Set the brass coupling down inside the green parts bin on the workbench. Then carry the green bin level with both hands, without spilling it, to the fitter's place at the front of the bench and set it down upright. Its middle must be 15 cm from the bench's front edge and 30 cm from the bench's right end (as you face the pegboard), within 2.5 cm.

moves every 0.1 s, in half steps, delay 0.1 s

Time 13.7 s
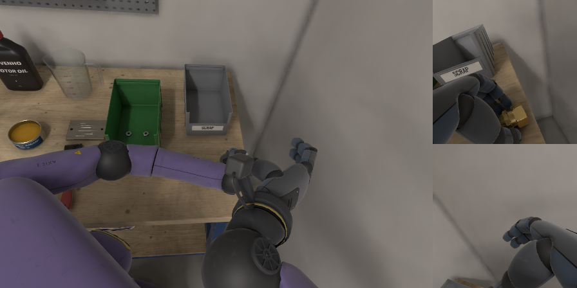C554 R529584306481547586598505519083t517489604i526592607m507592607e566590219 L539688361533593514528504404031t517480606i526434607m507434607e456638331

Lt500496500i500501500
Lt500496500
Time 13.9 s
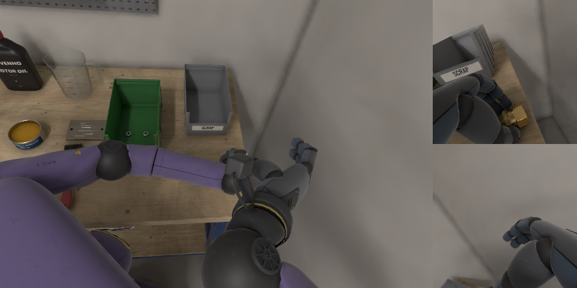C554 R529584306481547586598505519083t517489604i526592607m507592607e566590219 L539688361533593514528504404029t517478606i526434607m507433607e456638331

hold
Lt500497500i500501500
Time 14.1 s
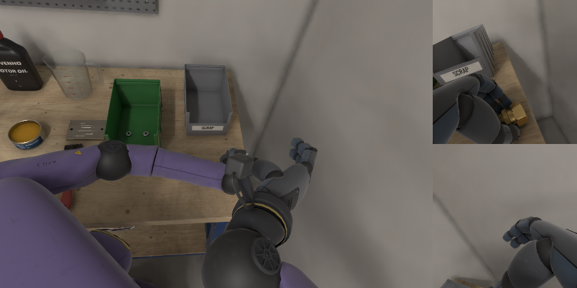C554 R529584306481547586598505519083t517489604i526592607m507592607e566590219 L539688361533593514528504404028t517476606i526433607m507433607e456638331

Lt500496500i500501500
Lt500496500
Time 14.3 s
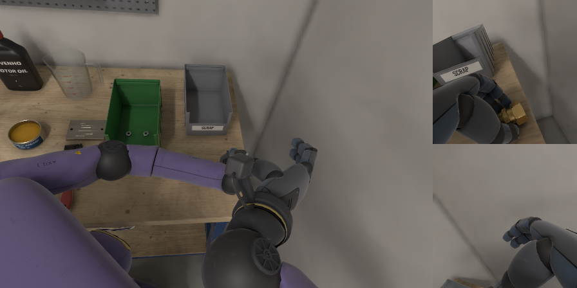C554 R529584306481547586598505519083t517489604i526592607m507592607e566590219 L539688361533593514528504404027t517475606i526433607m507433607e456638331

Lt500496500i500501500
Lt500497499i500503500m500502500
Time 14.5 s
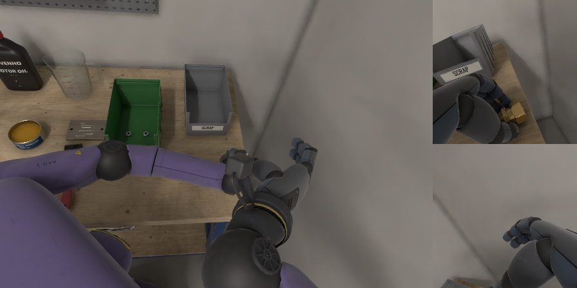C554 R529584306481547586598505519083t517489604i526592607m507592607e566590219 L539688361533593514528504404025t517473606i526432607m507432607e456638331

Lt501490496i500509498m500505499
Lt502484493i500514496m500508498
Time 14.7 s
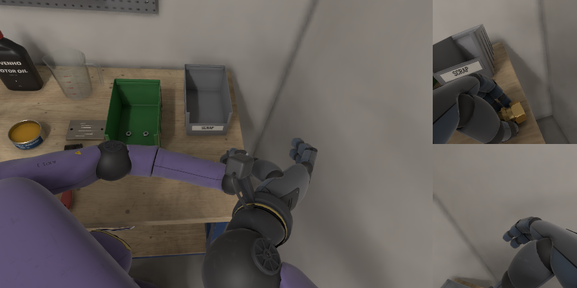C554 R529584306481547586598505519083t517489604i526592607m507592607e566590219 L539688361533593514528504404024t517472606i526432607m507432607e456638331

Lt502483493i500515496m500508498
Lt502485494
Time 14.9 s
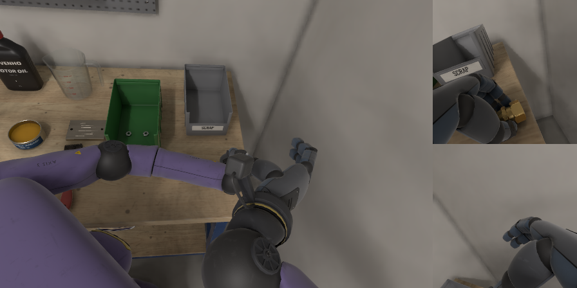C554 R529584306481547586598505519083t517489604i526592607m507592607e566590219 L539688361533593514528504404021t517470605i526433606m507433606e456638331

hold
hold
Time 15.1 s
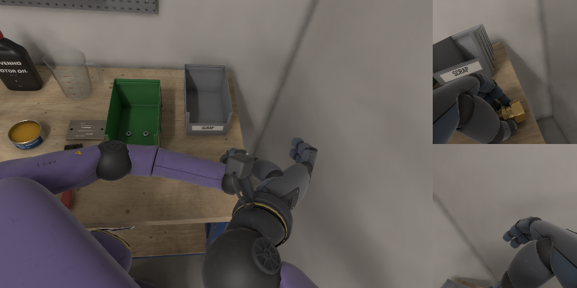C554 R529584306481547586598505519083t517489604i526592607m507592607e566590219 L539688361533593514528504404020t517469604i526434606m507434606e456638331

L498480494m500507499
L498452494e497474514
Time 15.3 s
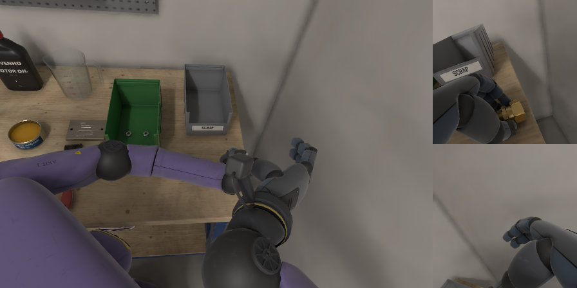C554 R529584306481547586598505519083t517489604i526592607m507592607e566590219 L539688361533593514528504404019t517469604i526434606m507434606e456638331

L497420499t501489496i500510498m500505499e498458520
L494402501t501492498i500507499m500502500e497452523
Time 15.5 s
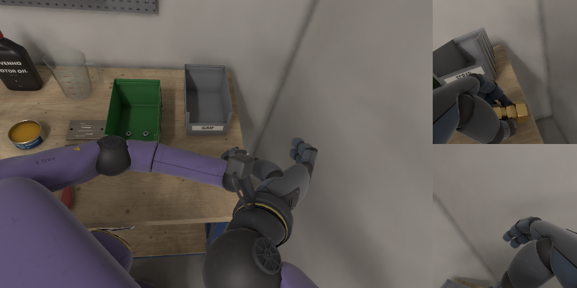C554 R529584306481547586598505519083t517489604i526592607m507592607e566590219 L539682360533593513528504404016t517468604i526437606m507437606e456636333

L489390505t502490497i500508498m500503500e491444525
L481392511t502488495i500510497m500504499e485438530
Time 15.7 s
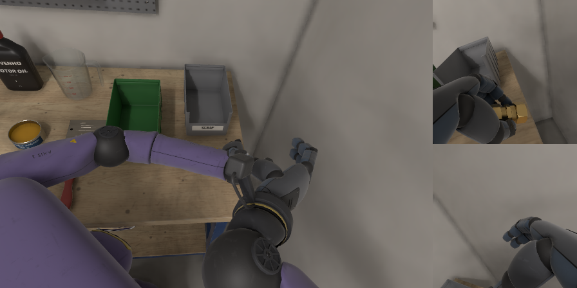C554 R529584306481547586598505519083t517489604i526592607m507592607e566590219 L539671361533593513528503404017t516469604i526436606m507436606e455631336

L456406523t502485494i500511497m500505499e464448548
L433428536500502500500e441464565
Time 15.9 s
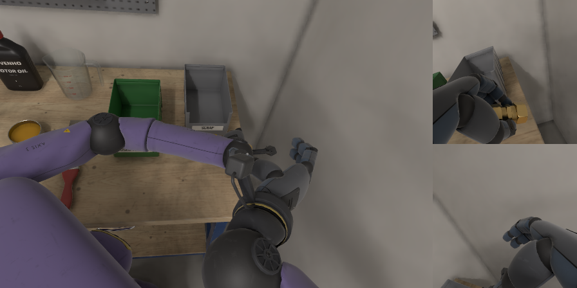C554 R529584306481547586598505519083t517489604i526592607m507592607e566590219 L537660362533593513528503404016t517468604i526437606m507437606e454624339

L414458548i500512497m500506499e422486571
L406482554e411498567
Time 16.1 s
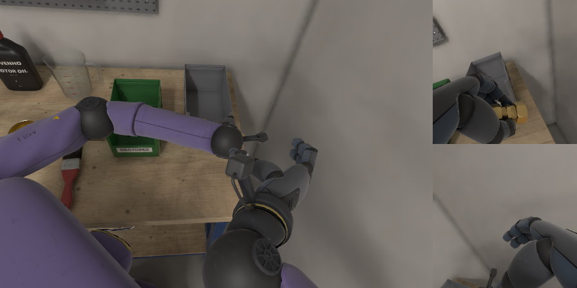C554 R529584306481547586598505519083t517489604i526592607m507592607e566590219 L529653366534593513527504404016t516468604i526437606m507437606e447620346

L402496555e406504560
L402500555500502500500e405506552
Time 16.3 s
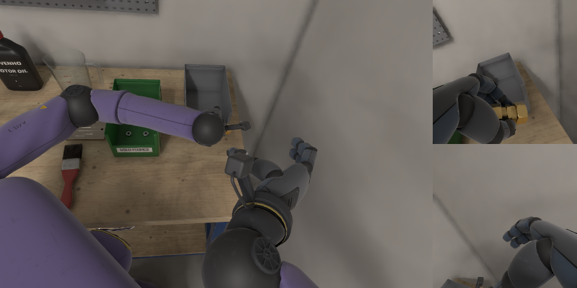C554 R529584306481547586598505519083t517489604i526592607m507592607e566590219 L518653372534593513527504404016t516468604i526437606m507437606e438619354

L403502553e403506544
L401502554e402504536
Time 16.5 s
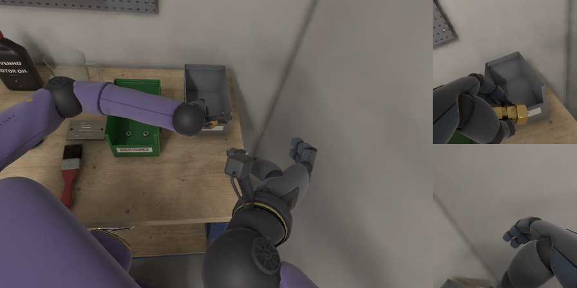C554 R529584306481547586598505519083t517489604i526592607m507592607e566590219 L508653378534593513526504404016t516468604i526437606m507437606e427620360

L401504554e401504528
L402502555500502500500e402502520
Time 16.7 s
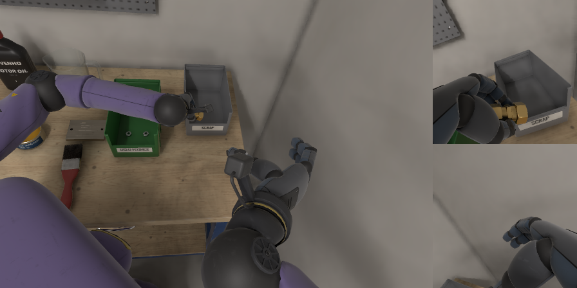C554 R529584306481547586598505519083t517489604i526592607m507592607e566590219 L497654384534593513526504403016t516468604i526437606m507437606e416620364

L401502554e399506513
L405502552498502501500e407512505
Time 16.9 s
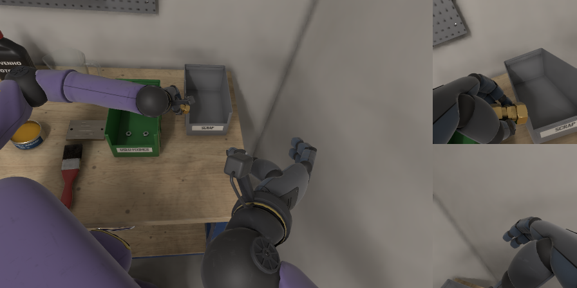C554 R529584306481547586598505519083t517489604i526592607m507592607e566590219 L487654390534593512525504403016t516468604i526437606m507437606e405620366

L414502548e417510499
L421502543e426500495
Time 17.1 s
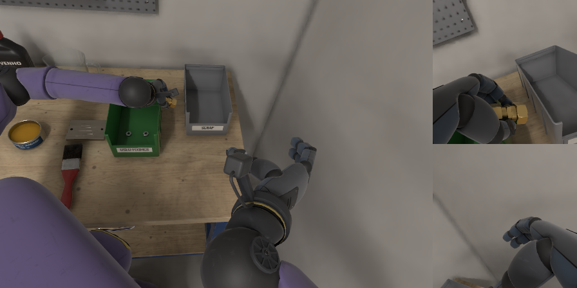C554 R529584306481547586598505519083t517489604i526592607m507592607e566590219 L477655396534593512525503403016t516468604i526437606m507437606e394622367

L433500536t504485495
L445500528
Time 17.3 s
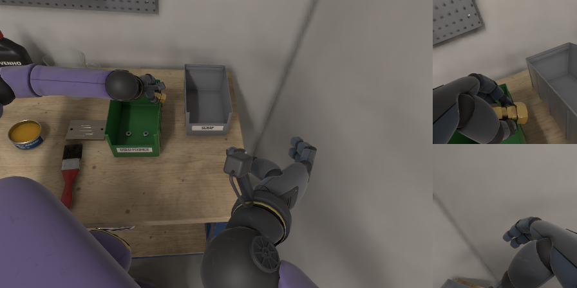C554 R529584307481547586598504519083t517489604i526592607m507592607e566590219 L469655400534593511524503403016t516468604i526437606m507437606e386622366

L458500523
L468498516
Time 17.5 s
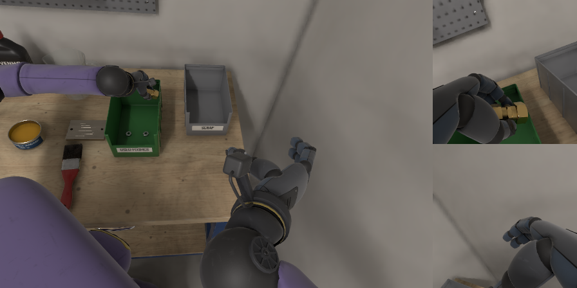C554 R529584306481547586598504519083t517489604i526592607m507592607e566590219 L463656403534593511525503403016t517469605i526437606m507437606e380622365

L483496507
L496496500
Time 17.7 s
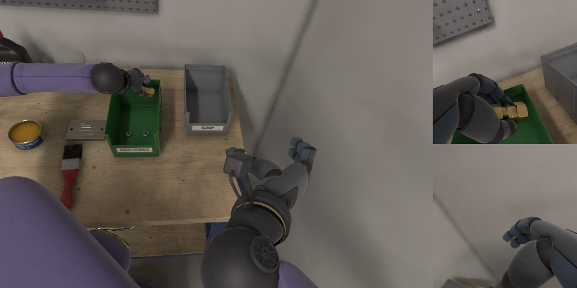C554 R529584307481547586598505519083t517489604i526592607m507592607e566590219 L460656405534593511525503403016t517468605i526437606m507437606e377622365

hold
hold
L498496496502502499500
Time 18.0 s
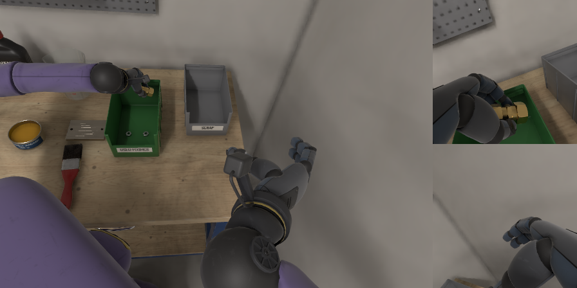C554 R529584307481547586598505519083t517489604i526592607m507592607e566590219 L460656405534593511525503403016t517468605i526437606m507437606e376621365

hold
L499510498500500500500
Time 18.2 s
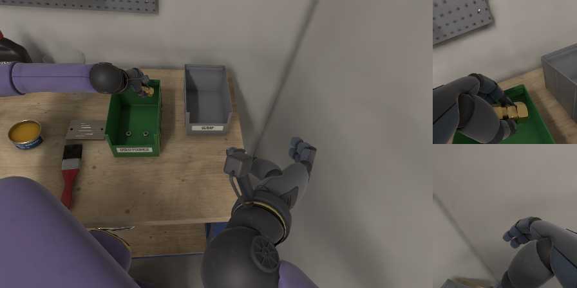C554 R529584307481547586598505519083t517489604i526592607m507592607e566590219 L460656405534593512524503403016t517468605i526437606m507437606e376622365

L499532498
L499556498
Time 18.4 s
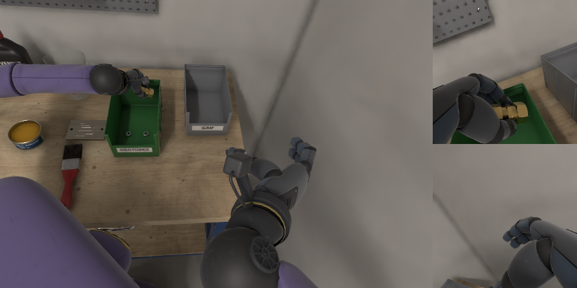C554 R529584306481547586598504519083t517489604i526592607m507592607e566590219 L460658405534593511524503403016t517468605i526437606m507437606e376622365

L497576497e504524498
L497584497
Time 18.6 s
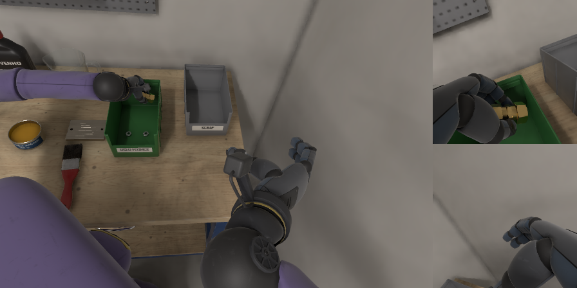C554 R529584307481547586598505519083t517489604i526592607m507592607e566590219 L460665405534593511524503403016t517468605i526437606m507437606e376624364

L497580497
L498568496
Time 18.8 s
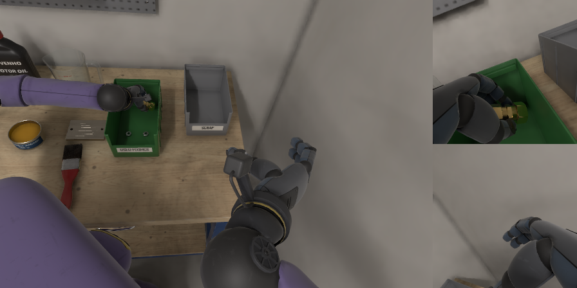C554 R529584307481547586598505519083t517489604i526592607m507592607e566590219 L460674405534593511524503403016t517468605i526437606m507437606e376627364

L498556496
L499542498
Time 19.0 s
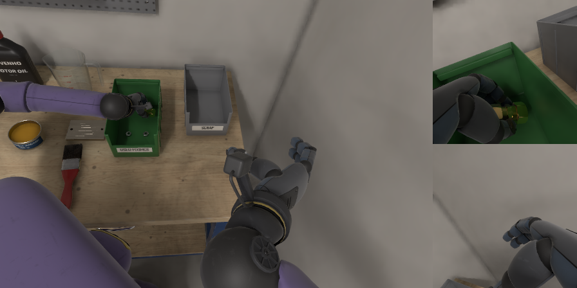C554 R529584307481547586598505519083t517489604i526592607m507592607e566590219 L460682405534593511524503403016t517468605i526437606m507437606e376630364

L499530498
L499516498
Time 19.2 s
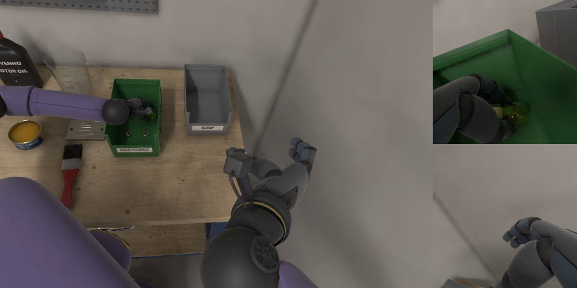C554 R529584307481547586598505519083t517489604i526592607m507592607e566590219 L460686405534593512524503403016t517468605i526437606m507437606e377633363

Lt503484494i500513496m500506498
Lt501492497i500510497m500504499
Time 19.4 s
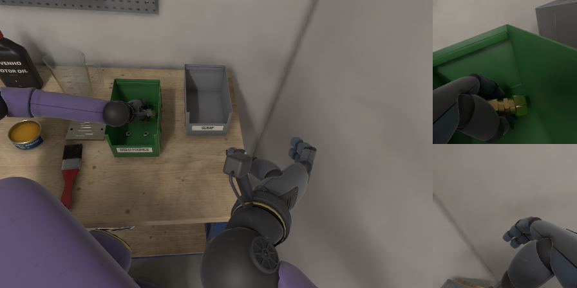C554 R529584306481547586598504519083t517489604i526592607m507592607e566590219 L460687405534593512524503403001t519459602i526443605m507443605e377634363

Lt500498499i500509497m500503499
Lt499499501m500502500
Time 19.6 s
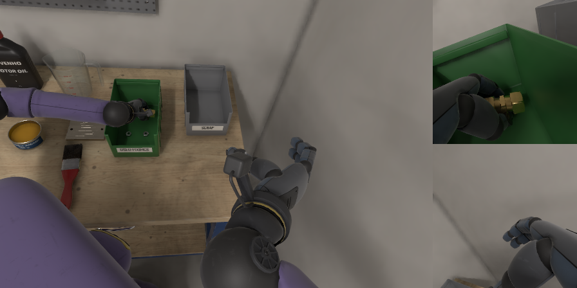C554 R529584307481547586598505519083t517489604i526592607m507592607e566590219 L460688405534593512524503403000t519456601i526445604m507445604e377634363

L498502496t499498500
L498504496t500496499
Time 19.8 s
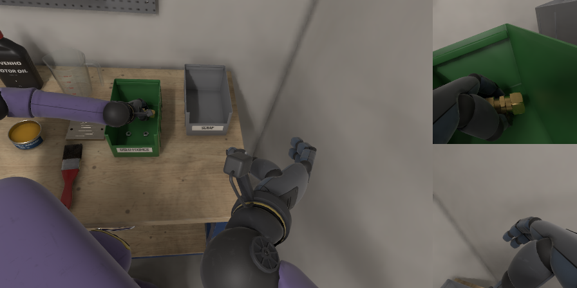C554 R529584307481547586598505519083t517489604i526592607m507592607e566590219 L460688405534593512524503403000t518458602i526447603m507447603e377634363

L498506496t501494498i500507498m500501501
hold
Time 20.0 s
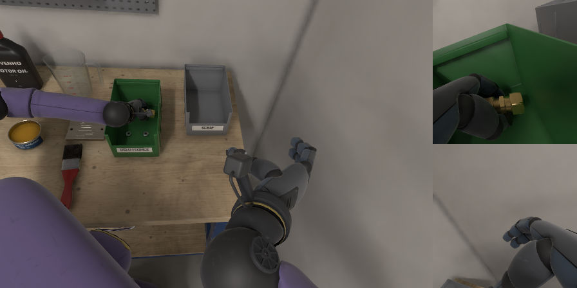C554 R529584306481547586598505519083t517489604i526592607m507592607e566590219 L460688405534593512524504403000t518458602i526447603m507447603e377634363

Lt501494498
Li500507498m500501501
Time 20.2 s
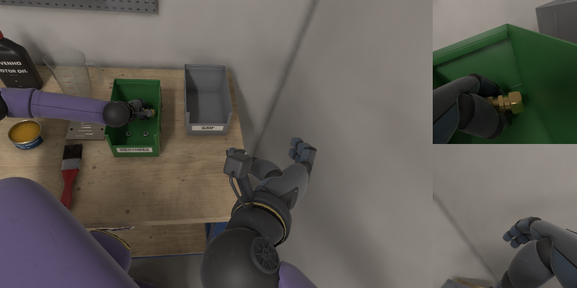C554 R529584306481547586598504519083t517489604i526592607m507592607e566590219 L460688406534593512524504403000t518457602i526448604m507448604e377634363

hold
Lt500493497m500501500
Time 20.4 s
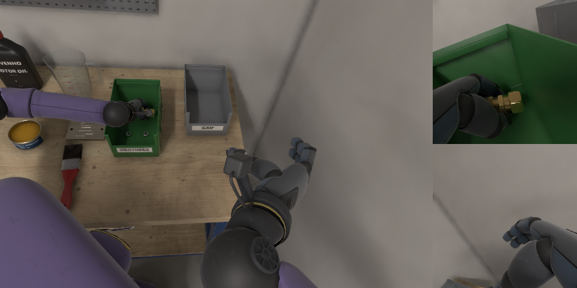C554 R529584306481547586598505519083t517489604i526592607m507592607e566590219 L460688406534593512524504403000t518457602i526448604m507448604e377634363

Li500507497
Rt500511501i500488500m500488500 Lt500497499i500504499
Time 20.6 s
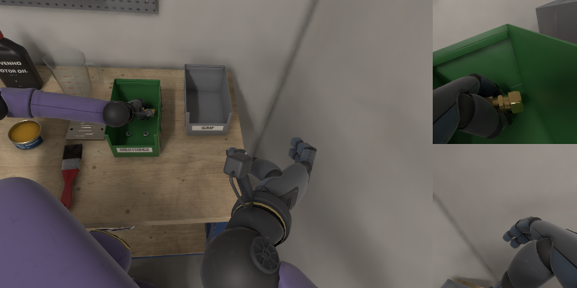C554 R529584306481547586598505519083t517489604i526592607m507592607e566590219 L460688406534593512524504403000t517457602i526448604m507448604e377634363

L499504494t501500500i500499500m500499500
Rt500512501i500488500m500488500 L499502494t500503500i500498500m500498500
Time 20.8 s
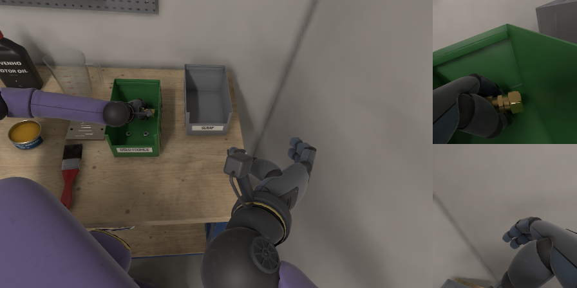C554 R529584306481547586598505519077t517494605i526587607m507587607e566590219 L460688406534593512524504403000t517457603i526448604m507448604e377634363

Rt500512500i500489500m500489500 Lt500504500i500496500m500496500
R494502502501500506500t500512500i500488500m500488500 Lt500517502i500488502m500489502
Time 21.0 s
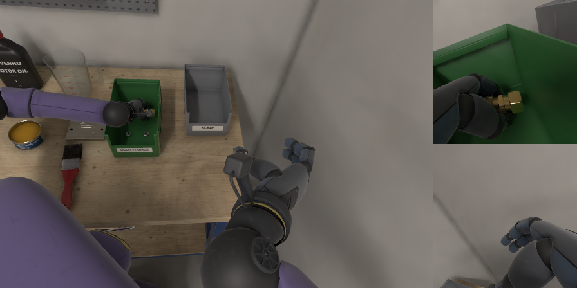C554 R529584306481547586598505519063t517501606i526580607m507580607e566590219 L460688405534593512524504403000t517458603i526447604m507447604e377634363

R488514512501502517500t500505500i500496500m500496500 Lt500529502i500478502m500479502
R480528524501504532500t500508500i500495500m500498500 Lt500535501i500474502m500477503
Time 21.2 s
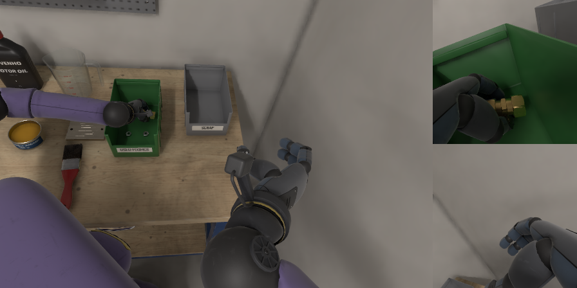C554 R528585307480546586598508519049t517508606i526572607m507572607e566591219 L460688405534593512524503403007t517466604i526443604m507443604e377634363

R474540535501506543500t500503500i500496500m500496500 Li500481502m500477502
R470544541501510552500t500504500 L498492501t499510500i500497501m500484500
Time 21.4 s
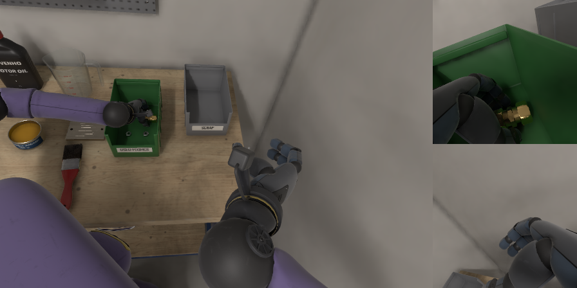C554 R526588310475543587596521517046t517510606i526572607m507572607e566592223 L460687405534593512524504403044t517487605i526428605m507428605e377634363

R465548541500512555500t500505499i500495499m500497499 L497476499t499498501i500505501m500498501e502484504
R465548539500512555500t501516498i500489498m500494499 L499446498t500496501i500505500m500503500
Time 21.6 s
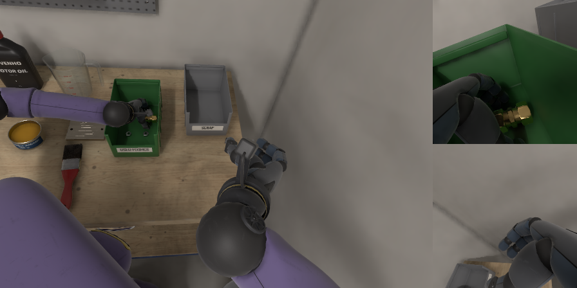C554 R522594315471537588591540513041t517512606i526569607m507569607e565595228 L460687405534593511524503403057t517494605i526422606m507421606e377634363

R464548537498514555500t500504500i500496500m500498500 L498418496t500496500i500505500m500505500
R466548537496516556500t500497500i500501500m500501500 L498402496t500497500i500505500m500505500
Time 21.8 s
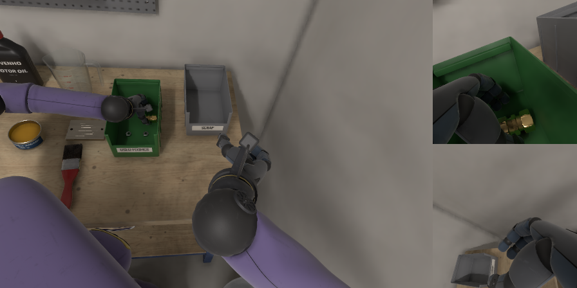C554 R519599320468531589581558509030t517520605i526565606m507565606e564599234 L460680405534593512524503403050t517491606i526425606m507425606e377631363

R466548537495516554500 L499396498i500505500m500505500
R468548538493518555500 L497400499502508504500i500505500m500505500
